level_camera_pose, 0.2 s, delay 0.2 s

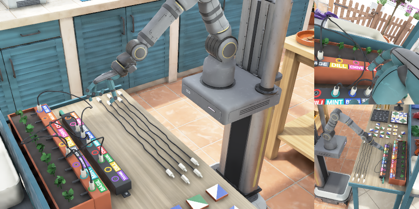R -193 658 1035, -10 89 -44, -99 -13 -3, 39, tips 13 4 96, 13 75 97, 5 36 62. Base. Camera 841, 0 54 84, 100 0 0
R452664509490589456401487497039t500500500i500500500m500500500 B500500500

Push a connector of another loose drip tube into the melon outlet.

R447666533486598487403484482039t500501500m500500499
